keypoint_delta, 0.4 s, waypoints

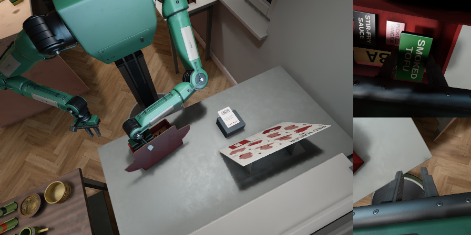R -537 902 364, 3 94 -35, -100 1 -6, 31. L -251 930 296, 6 99 -8, -82 0 -57, 48. Base. Camera 1049, -9 89 44, 99 10 0

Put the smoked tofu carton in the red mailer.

R501500501500499500500499498 L480502479504501500495501497 B501500500
